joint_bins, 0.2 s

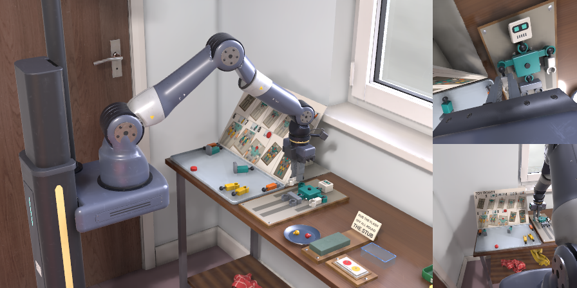R joints 13 64 62 0 54 -14, 612 -131 62, -1 0 -100, 1 -100 0, 15. Torso joints 463. Base. Camera -629 -1614 1032, 48 77 -41, 85 -53 0

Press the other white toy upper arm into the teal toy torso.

128 128 127 128 128 128 0 128 128 128 128
